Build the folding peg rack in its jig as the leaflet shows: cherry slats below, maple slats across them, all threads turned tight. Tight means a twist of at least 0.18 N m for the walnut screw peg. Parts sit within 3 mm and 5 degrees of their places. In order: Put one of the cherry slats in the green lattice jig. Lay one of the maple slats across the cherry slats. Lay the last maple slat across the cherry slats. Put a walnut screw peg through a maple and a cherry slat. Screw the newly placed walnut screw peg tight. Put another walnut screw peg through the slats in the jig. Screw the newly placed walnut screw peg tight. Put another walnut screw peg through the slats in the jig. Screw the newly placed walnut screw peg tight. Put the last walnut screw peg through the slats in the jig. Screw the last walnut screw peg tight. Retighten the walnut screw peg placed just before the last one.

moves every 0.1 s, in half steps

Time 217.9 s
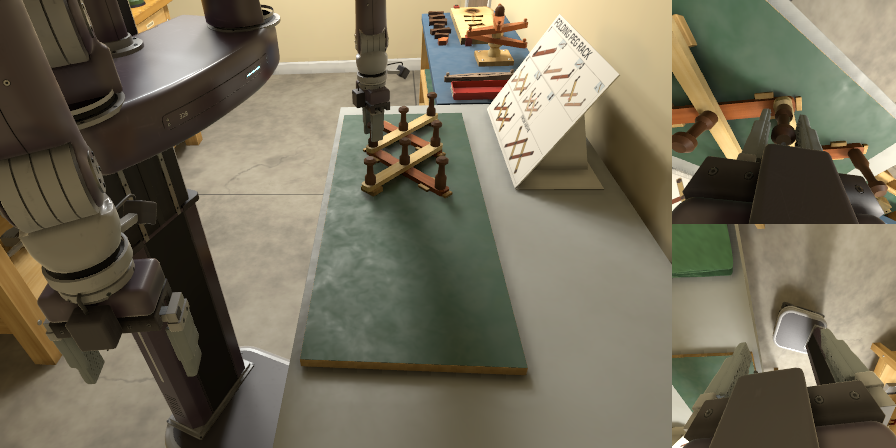C538 R442606326500600501400500495094e436480339 L513643517500600500465500594035e506516512

L498498499500602500500
L498498499500604500500
L498498499500602500500
L498500499500602500500
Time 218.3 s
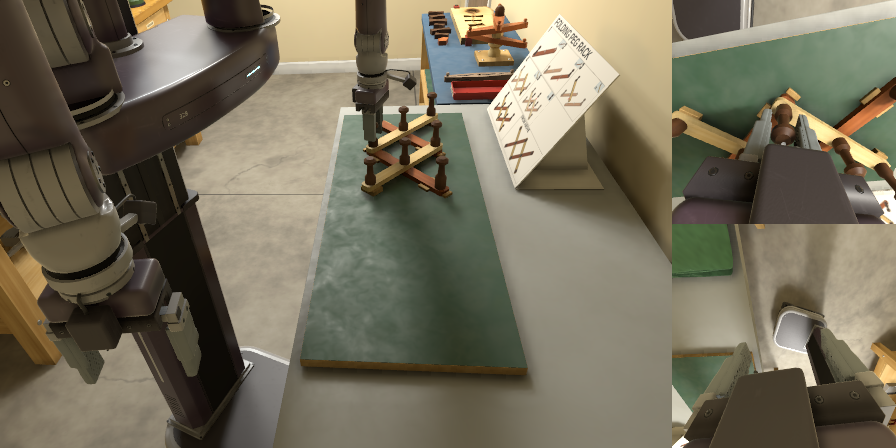C538 R442606326500600501400500495094e436480339 L513643517499600500550500587025e506515512

L498500501500602500500
L498500501500600500500
L500500500500600500500
L499500502500600500500
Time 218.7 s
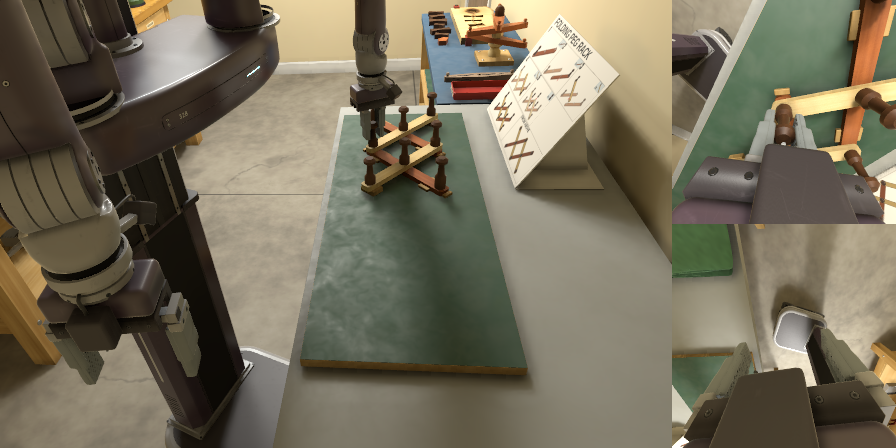C538 R442606326500600501400500495094e436480339 L513643517500600500597500526025e506516512

L499500502500594500500
L500500500500588500500
L500500500500590500500
L500500500500596500500
